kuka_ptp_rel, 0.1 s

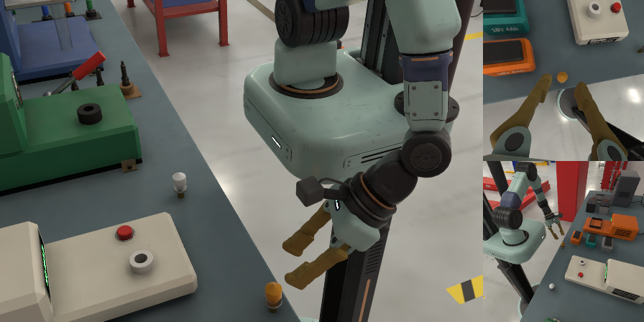R joints -90 48 113 -49 46 -24, 182 226 105, 54 -23 -81, -39 -92 0, 41. Torso joints 864. Camera 419 617 608, -30 -74 -60, -93 38 -1

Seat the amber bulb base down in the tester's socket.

PTP_REL {A1 -0.02, A2 0.25, A3 -0.24, A4 0.02, A5 0.00, A6 0.00}
